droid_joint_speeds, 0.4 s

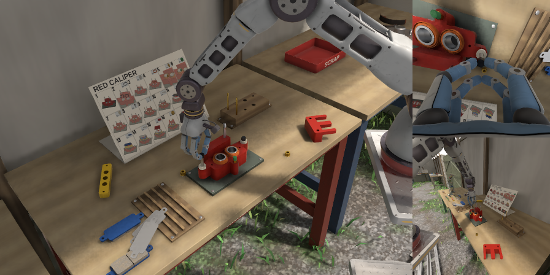R joints 8 51 90 -1 39 -70, 811 -88 944, 0 -1 -100, 45 89 -1, 10, tips 18 -14 147, 18 13 147, -18 7 144, -18 -6 144. Torso joints 548. Base. Camera 626 873 1752, 12 -78 -61, -99 -12 -5

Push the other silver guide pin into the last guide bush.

[0.00, 0.11, -0.02, 0.00, -0.09, 0.00, 1.00, 0.000, 0.000, 0.000, 0.000, 0.000, 0.000, 0.000, 0.000, 0.000, 0.000, 0.000, 0.000, 0.000, 0.000, 0.000, 0.000]
